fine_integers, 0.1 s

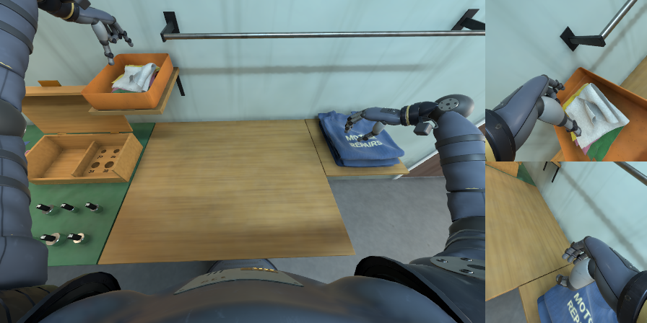R 536 -442 1022, 11 16 -98, 74 65 19, 37, tips 15 21 125, 21 72 126, 4 72 125, -12 73 122, -28 76 109. L 754 372 1228, 17 1 -99, -93 33 -16, 64, tips 14 7 124, 15 -100 125, 6 -44 74, -10 -40 66, -21 -39 59. Base. Head -3 54. Camera 123 -4 1452, 58 -3 -81, -5 -100 0
53552,-44175,102170,12660,28196,3072,3660,1492,2083,12455,2088,7247,12560,408,7237,12505,-1234,7338,12153,-2805,7569,10945,75418,37159,122760,-17366,24389,-1352,6396,1446,712,12431,1496,-9996,12547,616,-4372,7432,-971,-4004,6570,-2134,-3920,5949,0,0,0,-493,9512

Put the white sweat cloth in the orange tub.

53552,-44188,102165,12659,28195,3072,3662,1499,2043,12529,2092,7154,12533,407,7233,12508,-1239,7386,12155,-2793,7635,10945,74561,37231,122748,-15802,25022,-770,5886,1541,350,12486,1498,-9574,12560,620,-4338,7408,-973,-4007,6600,-2034,-3919,5952,-3,0,-2,-479,9507
